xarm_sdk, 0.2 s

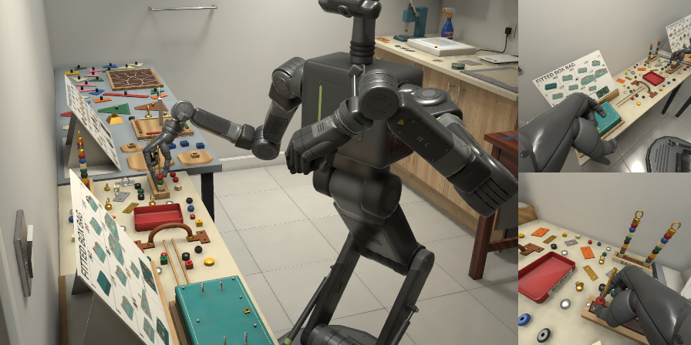R 289 -542 76, 17 36 -92, 90 -43 0, 8, tips 15 28 124, 16 58 125, 6 45 63, -10 42 56, -22 42 51. L 429 202 375, -27 -28 -92, -76 65 2, 29, tips 15 -16 124, 15 -78 125, 6 -44 74, -10 -41 66, -22 -39 59. Base. Camera 1232 872 826, -64 -65 -41, -71 70 1
right.set_servo_cartesian([289.0, -542.1, 76.0, 179.9, -23.4, 64.3])
right.set_gripper_position(72)
right.move_thumb(15.4, 28.3, 124.1)
right.move_index(15.8, 57.8, 125.3)
right.move_middle(6.3, 44.9, 62.6)
right.move_ring(-9.9, 42.1, 56.2)
right.move_little(-21.9, 41.8, 51.1)
left.set_servo_cartesian([429.3, 201.7, 375.3, 178.5, -23.0, -130.3])
left.set_gripper_position(259)
left.move_thumb(15.0, -16.3, 124.4)
left.move_index(14.9, -77.6, 125.3)
left.move_middle(6.2, -43.6, 74.1)
left.move_ring(-10.0, -40.7, 65.6)
left.move_little(-21.7, -38.6, 59.3)
base.move(0.0, 0.0, 0.0)

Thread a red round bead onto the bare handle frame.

right.set_servo_cartesian([288.8, -542.5, 76.5, 179.9, -23.4, 64.2])
right.set_gripper_position(0)
right.move_thumb(15.9, 39.7, 121.1)
right.move_index(17.3, 47.3, 121.7)
right.move_middle(6.2, 45.1, 63.3)
right.move_ring(-10.0, 41.9, 56.2)
right.move_little(-21.6, 41.9, 51.2)
left.set_servo_cartesian([429.4, 201.6, 375.2, 178.5, -22.9, -130.3])
left.set_gripper_position(261)
left.move_thumb(15.1, -15.9, 124.4)
left.move_index(15.0, -77.5, 125.3)
left.move_middle(6.1, -43.5, 73.7)
left.move_ring(-10.0, -40.6, 65.2)
left.move_little(-21.5, -38.6, 59.3)
